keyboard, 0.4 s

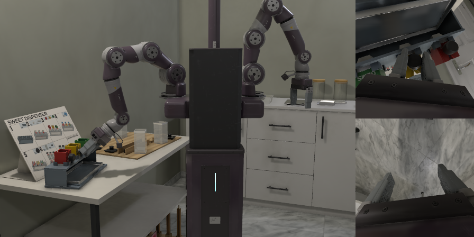R 578 293 1871, 0 100 0, -37 0 93, 94. L -419 476 1725, -73 64 -25, -15 -50 -85, 31. Base. Camera 592, 0 19 98, 100 1 0

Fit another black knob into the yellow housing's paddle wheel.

L> a4 w1 x9
